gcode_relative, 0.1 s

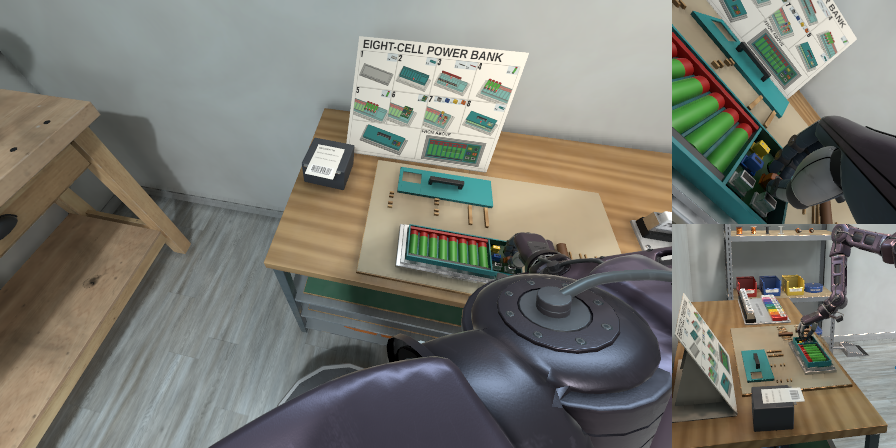R 180 -501 58, 6 -23 -97, 77 -61 20, 4, tips 12 31 105, 20 47 105, 5 48 105, -9 36 47, -18 35 43. Base. Camera 111 -36 612, 49 -25 -84, -46 -89 0

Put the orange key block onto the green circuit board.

G91 G1 X0.6 Y-1.2 Z-0.7 A2.2 B1.1 C0.0 S0.0
